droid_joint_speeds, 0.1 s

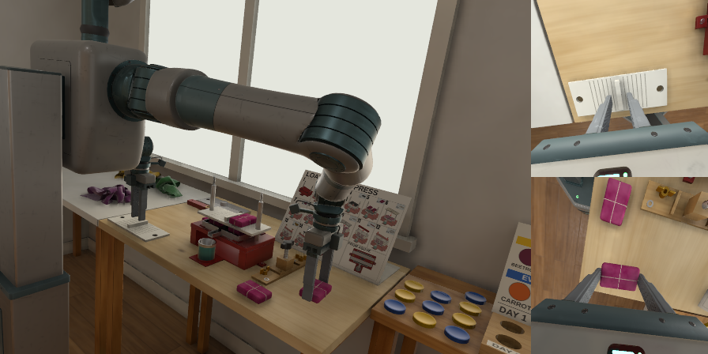R joints 79 91 -110 119 -107 63 -63, 360 -538 73, 0 0 -100, 100 10 0, 84. L joints 67 47 -109 141 51 -81 100, 325 202 49, 0 0 -100, 0 -100 0, 34. Torso joints 856. Base. Camera -417 -927 542, 78 59 -22, 62 -77 11

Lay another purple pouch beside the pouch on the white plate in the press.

[0.38, -0.46, -0.19, 0.07, 0.06, 0.20, 0.50, 0.37, -0.04, -0.01, -0.02, -0.03, -0.05, 0.02, 0.00, 0.73, 0.020, 0.000, 0.000, 0.00]
